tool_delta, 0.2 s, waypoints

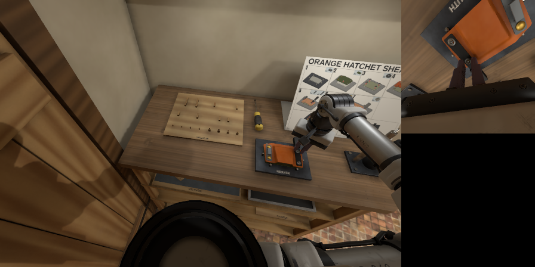R 372 575 367, 0 100 1, -81 0 59, 13. Base. Camera 631, 0 79 61, 100 0 0

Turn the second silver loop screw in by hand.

R500500507500500460487 B500500500
